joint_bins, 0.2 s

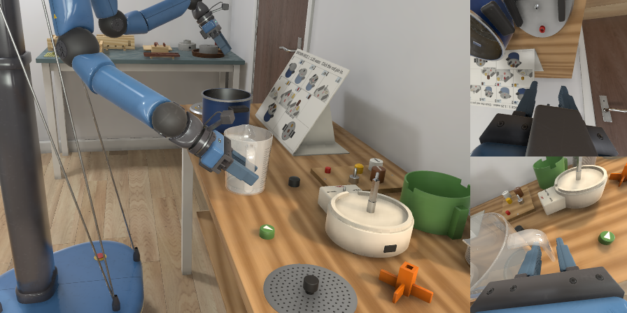R joints 49 1 75 54 -42 115, 487 -494 79, 82 -11 -57, -19 -98 -9, 32. L joints 20 10 102 22 -81 145, 596 318 241, 59 -18 -79, 30 95 1, 45. Torso joints 839. Base. Camera 226 -1372 488, 23 90 -37, 97 -23 5

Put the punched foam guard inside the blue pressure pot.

134 119 148 122 117 134 87 128 128 128 128 128 128 121 128 128 128 128
